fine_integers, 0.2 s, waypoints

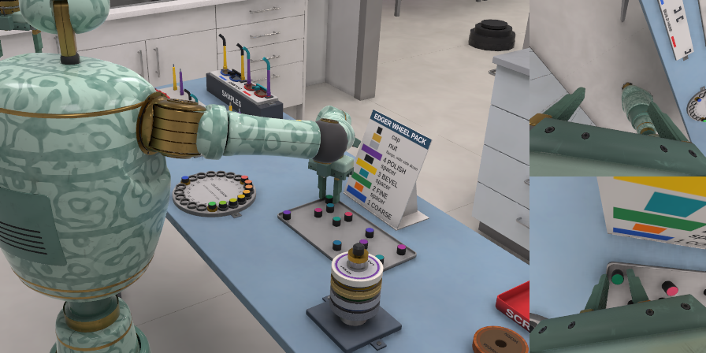R 525 -390 25, 0 0 -100, -22 -98 0, 32. L 394 483 336, 0 0 -100, 23 -97 0, 110. Base. Camera -941 -879 911, 80 37 -47, 42 -91 0
52495,-39018,2492,31198,-3448,-40,3236,39430,48306,33630,31204,3640,-21,11000,0,0,0

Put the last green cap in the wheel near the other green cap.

52486,-39034,2507,31195,-3474,-43,36,39407,48291,33623,31204,3643,-13,11000,33,25,9
